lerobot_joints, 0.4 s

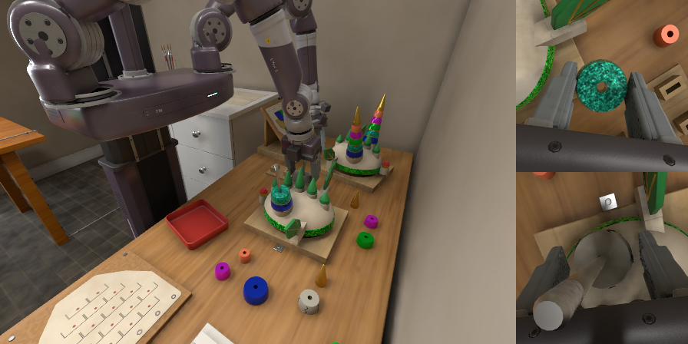R joints -44 55 24 77 30 15 110, 386 163 889, 4 22 -97, 100 -9 2, 68. L joints 54 43 51 77 65 31 18, 336 394 862, 33 -33 -88, -71 -71 0, 47. Torso joints 828. Base. Camera 606 -400 1251, -48 71 -51, 84 54 -3
{"right_j1.pos": -43.5, "right_j2.pos": 54.6, "right_j3.pos": 24.2, "right_j4.pos": 76.8, "right_j5.pos": 30.1, "right_j6.pos": 15.5, "right_j7.pos": 110.2, "right_grip.pos": 72, "left_j1.pos": 54.2, "left_j2.pos": 42.9, "left_j3.pos": 50.9, "left_j4.pos": 76.9, "left_j5.pos": 65.1, "left_j6.pos": 30.8, "left_j7.pos": 18.1, "left_grip.pos": 50, "t1.pos": 827.6, "forward.pos": 0.0, "left.pos": 0.0, "turn_left.pos": 0.0}

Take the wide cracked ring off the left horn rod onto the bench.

{"right_j1.pos": -43.4, "right_j2.pos": 55.0, "right_j3.pos": 24.5, "right_j4.pos": 76.4, "right_j5.pos": 30.6, "right_j6.pos": 15.3, "right_j7.pos": 109.6, "right_grip.pos": 72, "left_j1.pos": 54.2, "left_j2.pos": 42.9, "left_j3.pos": 50.8, "left_j4.pos": 76.9, "left_j5.pos": 65.1, "left_j6.pos": 30.9, "left_j7.pos": 18.1, "left_grip.pos": 39, "t1.pos": 827.6, "forward.pos": 0.0, "left.pos": 0.1, "turn_left.pos": 0.0}
